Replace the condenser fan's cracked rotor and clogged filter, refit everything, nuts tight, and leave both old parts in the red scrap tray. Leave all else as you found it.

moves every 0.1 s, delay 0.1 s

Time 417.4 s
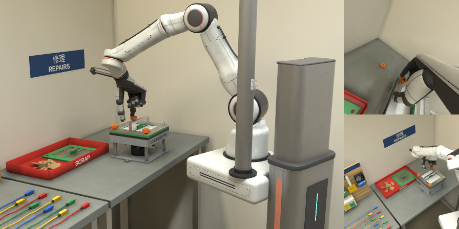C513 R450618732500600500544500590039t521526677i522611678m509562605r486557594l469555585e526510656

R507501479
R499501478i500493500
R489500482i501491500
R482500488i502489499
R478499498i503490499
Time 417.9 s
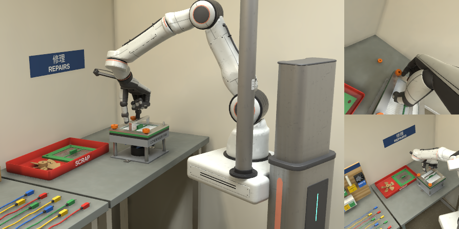C513 R452619724500600501545499589040t521526677i519612678m509562605r486557594l469555585e527509653

R478499508
R487500515i501499500
R496500518i500503501
R505499518i500504501
R513498515
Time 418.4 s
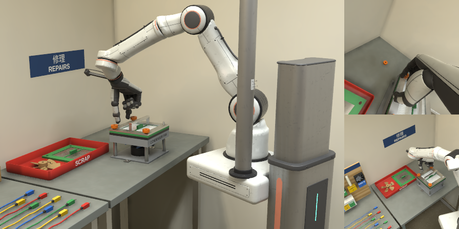C513 R443619728501600500545500590036t521526677i522604678m509562605r486557594l469555585e520513657

R519498508i499504500
R521499500
R521500491i498503500
R517500484
R508501479i499495500
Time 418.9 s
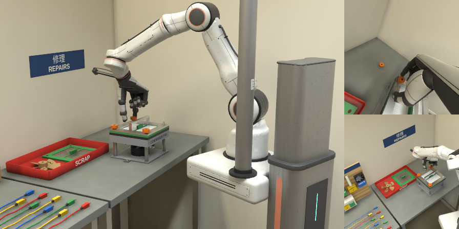C513 R452619731500600500544500590040t521526677i521613678m509562605r486557594l469555585e527509655

R499501478i499493499
R490500481i500490499
R482500487i502489499
R478500497i503490500
R478500508
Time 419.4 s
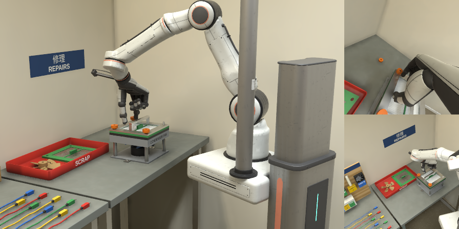C513 R449619722500600501546499589037t521526677i520606677m509562605r486557594l469555585e524511654

R487500515i501499500
R496499518i500503500
R505498518i500504500
R513498515
R519499508
